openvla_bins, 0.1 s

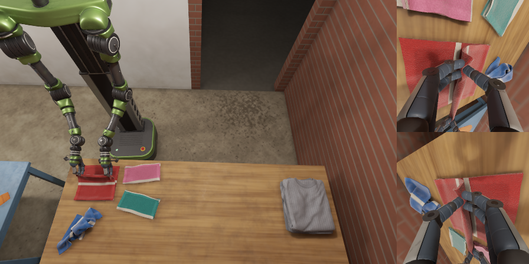R -822 287 1456, -2 87 49, 10 -49 87, 0, tips 0 -6 146, 12 6 146, -12 7 146. L -619 294 1453, -1 87 50, 8 49 -87, 0, tips 0 8 144, 12 -5 145, -12 -8 144. Base. Camera 2293, 0 -46 -89

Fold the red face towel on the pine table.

129 123 137 124 129 128 0 128 128 128 128 128 128 128 128 128 128 124 137 123 128 129 0 128 128 128 128 128 128 128 128 128 128 128 128
